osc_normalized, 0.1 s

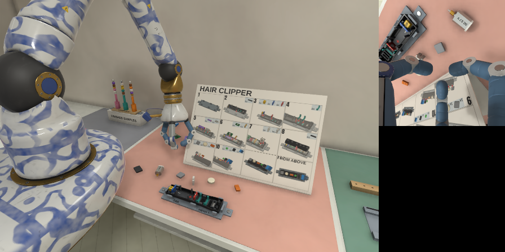R 367 -122 98, -21 -16 -96, 92 28 -25, 26, tips 0 -23 131, 17 10 131, -17 10 131. Base. Camera -148 -426 467, 80 40 -44, 44 -90 -2

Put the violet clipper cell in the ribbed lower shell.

[0.088, 0.142, 0.003, -0.015, 0.061, 0.092, 0.63, 0.000, 0.000, 0.000, 0.020, 0.009, 0.010, -0.020, 0.016, 0.010, 0.000, 0.000, 0.000]
